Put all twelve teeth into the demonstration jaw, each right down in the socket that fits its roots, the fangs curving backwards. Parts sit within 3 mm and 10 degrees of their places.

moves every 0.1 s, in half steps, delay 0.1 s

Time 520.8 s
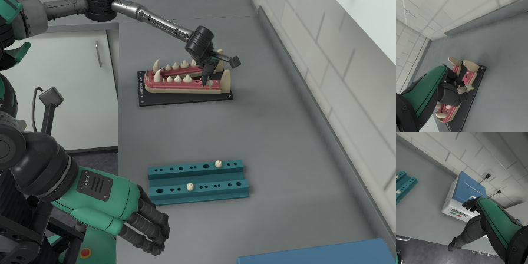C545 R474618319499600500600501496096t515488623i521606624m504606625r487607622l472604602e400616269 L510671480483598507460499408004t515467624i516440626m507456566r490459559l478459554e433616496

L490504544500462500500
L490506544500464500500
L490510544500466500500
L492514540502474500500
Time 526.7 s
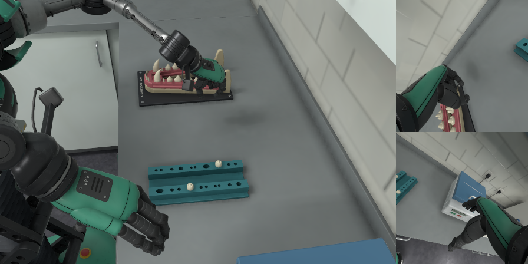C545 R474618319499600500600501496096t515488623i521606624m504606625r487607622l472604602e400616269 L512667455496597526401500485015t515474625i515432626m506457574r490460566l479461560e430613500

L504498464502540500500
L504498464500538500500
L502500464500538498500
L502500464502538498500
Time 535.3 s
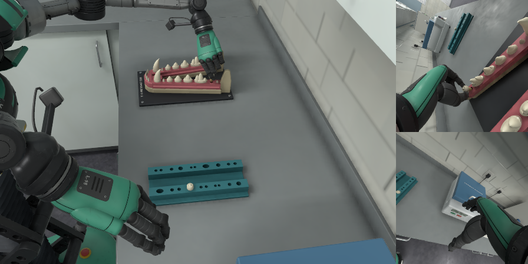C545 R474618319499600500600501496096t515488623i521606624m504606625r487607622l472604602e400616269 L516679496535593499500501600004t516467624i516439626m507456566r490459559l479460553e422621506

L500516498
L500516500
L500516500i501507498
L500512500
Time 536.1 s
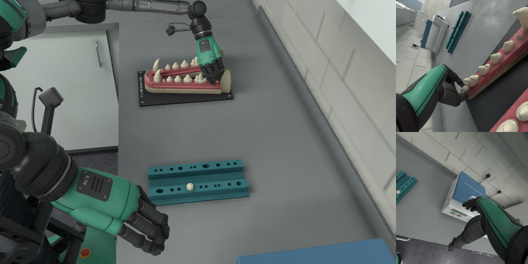C545 R474618319499600500600501496096t515488623i521606624m504606625r487607622l472604602e400616269 L516683496536593499500501600004t516467624i516439626m507456566r490459559l479460553e423623505

hold
Lt500497499i500503499
Lt500501500i500501500
Li500499500
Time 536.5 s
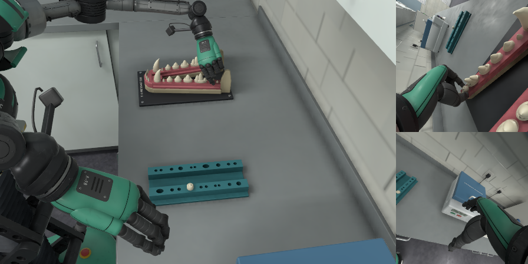C545 R474618319499600500600501496096t515488623i521606624m504606625r487607622l472604602e400616269 L516683496536593499500501600005t516467624i516439626m507456566r490459559l479460553e423623505

Lt500501500i500498500
Lt500502500i500497500
L500498500t500503500i500497500
L498490498t500505500i500493500m500500502r500500502l500500502
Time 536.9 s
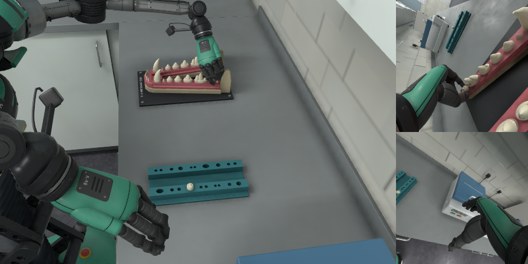C545 R474618319499600500600501496096t515488623i521606624m504606625r487607622l472604602e400616269 L516683496536593499500501600008t516469625i516437626m507456566r490459559l479460553e423623505

L498478492m500500505r500500503
L495466470i499497499m500500505r500500504
L491464441500498500500m500500505l500500502
L484468415i500501500m500500502r500500502
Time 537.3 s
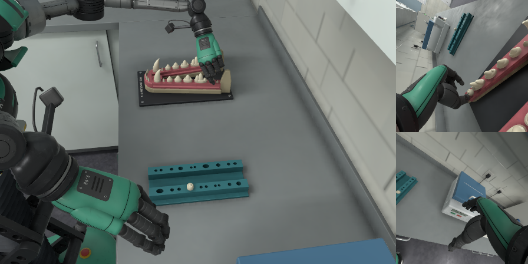C545 R474618319499600500600501496096t515488623i521606624m504606625r487607622l472604602e400616269 L515678492536593499500501600015t515474625i515431625m507456571r490459563l478460555e421622506

L483476399500496500500i500501500m500500502r500500502l500500502e479484517
L481484391l500500502
L481488391500496500500r500500502
L481492391m499500501r500501501
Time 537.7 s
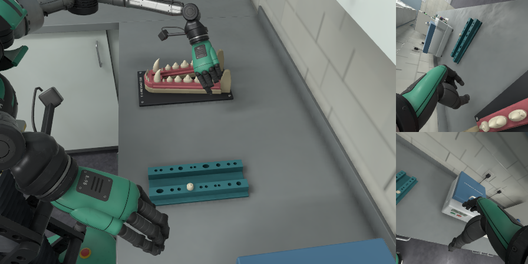C545 R474618319499600500600501496096t515488623i521606624m504606625r487607622l472604602e400616269 L512674471536593501497500600014t515474624i515432625m507457573r490459565l478460558e417619510

L483494391498496502500l501501501
L481498391m500500501l501501501e514496491
L481498391500496500500
L481498391
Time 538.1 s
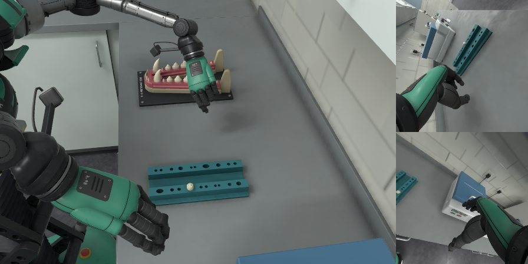C545 R474618319499600500600501496096t515488623i521606624m504606625r487607622l472604602e400616269 L508673449535594501495500600014t515474624i515432625m506457574r490460566l479461559e418619509

L481500389500496500500
L481502391
L483502391498496500500e540498466
L483506391e544496460
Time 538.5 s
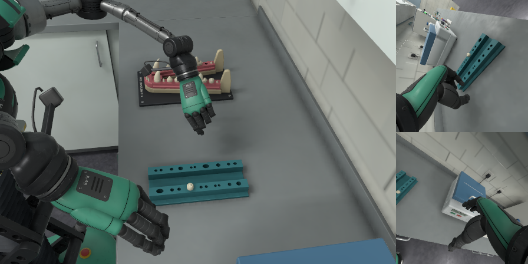C545 R474618319499600500600501496096t515488623i521606624m504606625r487607622l472604602e400616269 L505673426535594503492500600014t515474625i515432625m507457574r490460566l479461559e425619504

L481508391500496500500
L481514393
L483516395500496500500
L485524407
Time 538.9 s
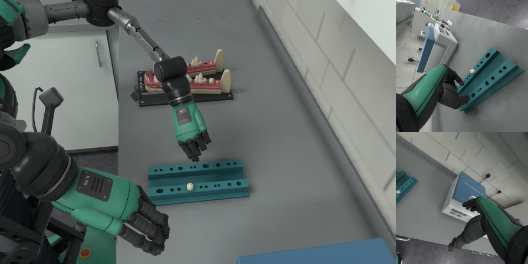C545 R474618319499600500600501496096t515488623i521606624m504606625r487607622l472604602e400616269 L501676404534594504490500599014t515474624i515432625m507457574r490460566l479461559e434619495

L486530425e530510451
L492532454500498500500
L497526476
L498518492
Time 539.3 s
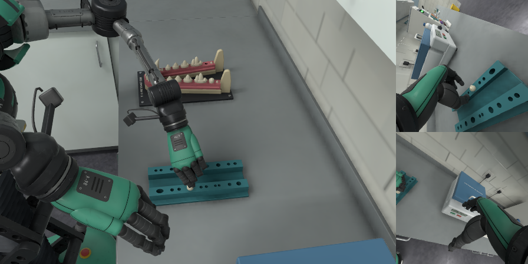C545 R474618319499600500600501496096t515488623i521606624m504606625r487607622l472604602e400616269 L499682391534594505488499599014t515474624i515432625m507457574r490460566l479461559e441621485

hold
hold
hold
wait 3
L498506502498500500500
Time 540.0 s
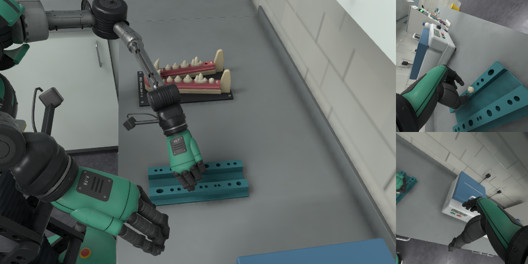C545 R474618319499600500600501496096t515488623i521606624m504606625r487607622l472604602e400616269 L499683390534594504488500599014t515474625i515432625m507457574r490460566l479461559e441622484

L498512502
L498520502
L500520500500498500500
L500518500
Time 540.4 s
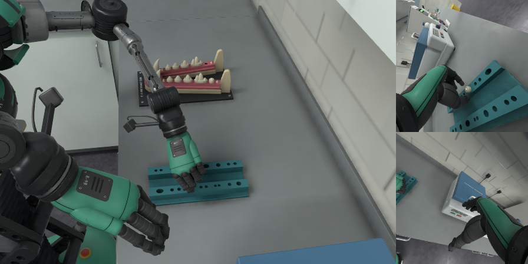C545 R474618319499600500600501496096t515488623i521606624m504606625r487607622l472604602e400616269 L499686390534594504488500599014t515474624i515432625m507457574r490460566l479461559e441624484

L500512500
hold
hold
hold
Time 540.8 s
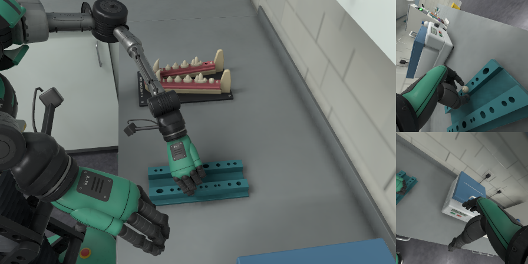C545 R474618319499600500600501496096t515488623i521606624m504606625r487607622l472604602e400616269 L499688390534594504487500599014t515474625i515432625m507457574r490460566l479461559e441625484

Lt500495500i500505500
hold
Lt499495500i500505500
Lt499495500i500505500
Lt500495500i501505500
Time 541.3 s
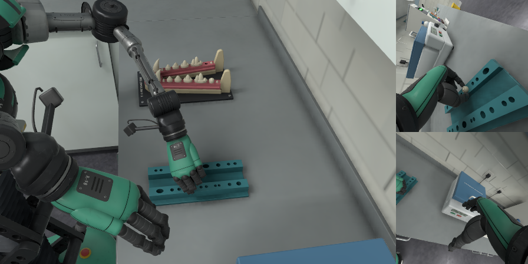C545 R474618319499600500600501496096t515488623i521606624m504606625r487607622l472604602e400616269 L499688390534594504487500599007t515469625i515437625m507457574r490460566l479461559e441625484

Lt500499500i500501500
Lt501495498i501505498m500500499r500500499l500500499
Lt501494498i501506498m500500497r500500497l500500497
L500494500t501493498i501508498
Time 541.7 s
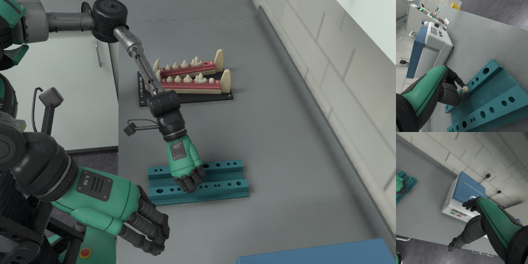C545 R474618319499600500600501496096t515488623i521606624m504606625r487607622l472604602e400616269 L499688390534594504487500599005t515467624i516438625m507457574r490460565l479461559e441625484

L498482500m500500497r500500497l500500497
L500462502i501507498m500500497r500500497
L500440506m500500497l500499498
L503428528
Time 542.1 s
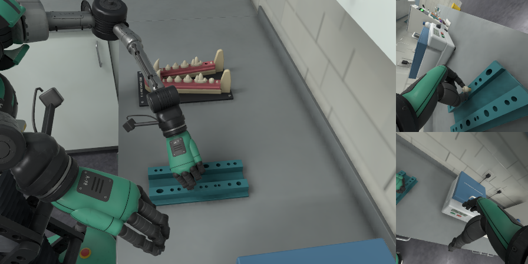C545 R474618319499600500600501496096t515488623i521606624m504606625r487607622l472604602e400616269 L499683390534594504487501599005t515467624i516439625m507456570r491460561l479461555e441623484

L505430558m500500497r499499498l500499499e476464547
L510442585500498500500
L509456599500496500500
L509470607500496502500
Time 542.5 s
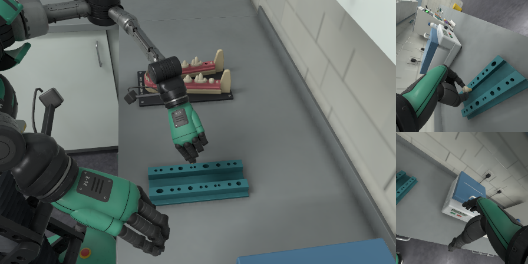C545 R474618319499600500600501496096t515488623i521606624m504606625r487607622l472604602e400616269 L500670403534594504486501599005t515468624i516439625m507456567r490459559l478459554e436617492

L511478611500496502500
L511486611
L513490611500496500500e450488544
L513492611500496500500
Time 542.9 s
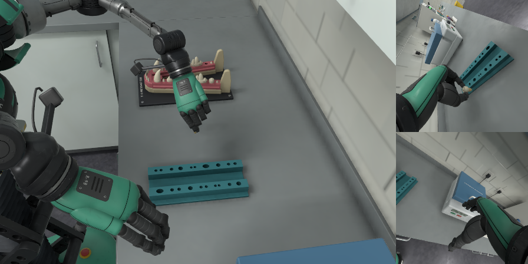C545 R474618319499600500600501496096t515488623i521606624m504606625r487607622l472604602e400616269 L502666426534594504484501599005t515468624i516439625m507456567r490459559l478459554e425616504

L513494611500494500500
L511496611
L511498611502496500500
L511500611502496500500
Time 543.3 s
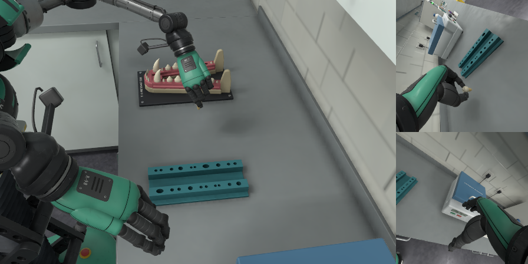C545 R474618319499600500600501496096t515488623i521606624m504606625r487607622l472604602e400616269 L504665449534594505481501598005t515468624i516439625m507456567r490459559l478459554e415615511

L513500611500496500500
L511502611500496502500
L513502611500496502500
L511504611502496500500e488494505
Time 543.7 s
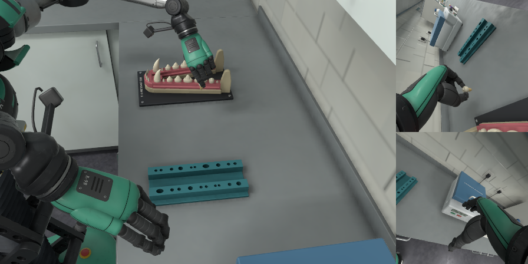C545 R474618319499600500600501496096t515488623i521606624m504606625r487607622l472604602e400616269 L507665472533594506478501598005t515468624i516439625m507456567r490459559l478459554e409615515

L511504611502496500500e496494502
L511506611500496500500e498496500
L511512609500494500500
L513516609
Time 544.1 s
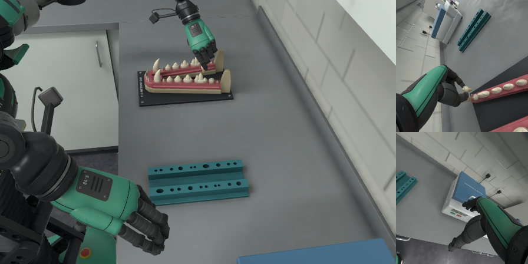C545 R474618319499600500600501496096t515488623i521606624m504606625r487607622l472604602e400616269 L509666495533594507475501597005t515468624i516439625m507456567r490459559l478459554e407614515

L513518609502496500500
L511524601500496500500
L508532584
L507534560
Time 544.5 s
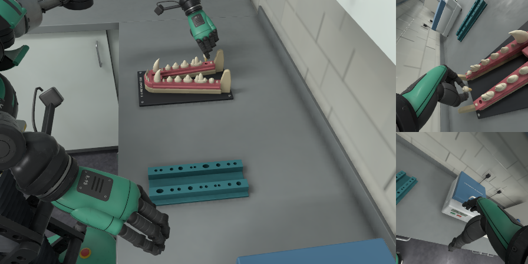C545 R474618319499600500600501496096t515488623i521606624m504606625r487607622l472604602e400616269 L511671516533594508473502596005t515468624i516439625m507456567r490459559l478459554e412616513

L504534536502498500500
L501524516
L500510504
hold
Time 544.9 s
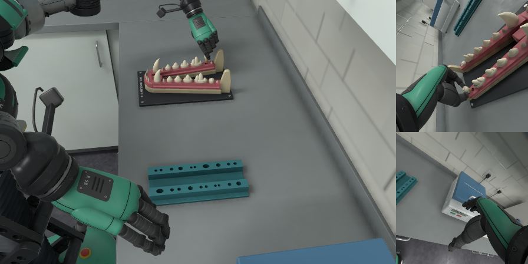C545 R474618319499600500600501496096t515488623i521606624m504606625r487607622l472604602e400616269 L512677523533594508472501596005t515467624i516439625m507456567r490459559l478459554e418620509

L500500500
hold
hold
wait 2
L500500500
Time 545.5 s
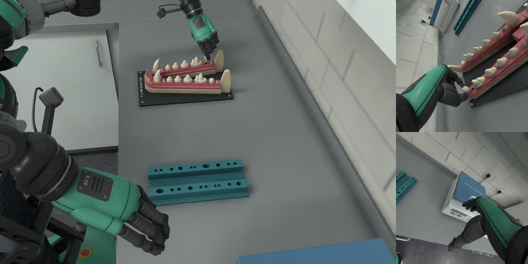C545 R474618319499600500600501496096t515488623i521606624m504606625r487607622l472604602e400616269 L512677523533594509472501596005t515467624i516439625m507456567r490459559l478459554e418620509

L500504500500500498500
L500508500
L500508500
L500510498
L500514500
